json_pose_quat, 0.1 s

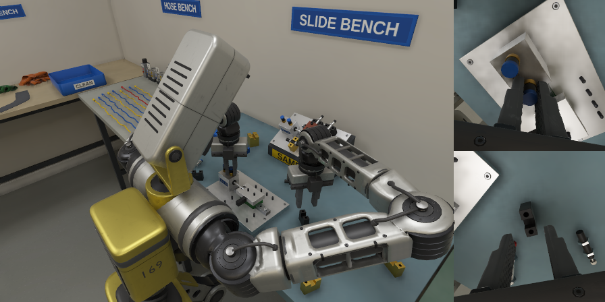R 373 -127 87, 0 0 -100, 84 -54 0, 34. L 306 129 88, 0 0 -100, 72 -70 0, 14. Base. Camera -136 -461 659, 49 67 -55, 78 -62 -6
{"right": {"position": [0.373, -0.127, 0.087], "rotation": [0.002, -0.879, -0.477, 0.000], "gripper": 0.034}, "left": {"position": [0.306, 0.129, 0.088], "rotation": [0.000, -0.921, -0.389, 0.002], "gripper": 0.014}, "base": [0.000, 0.000, 0.000]}

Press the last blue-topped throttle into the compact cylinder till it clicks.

{"right": {"rotation": [0.001, -0.879, -0.477, 0.000]}, "left": {"position": [0.306, 0.129, 0.086], "gripper": 0.000}}
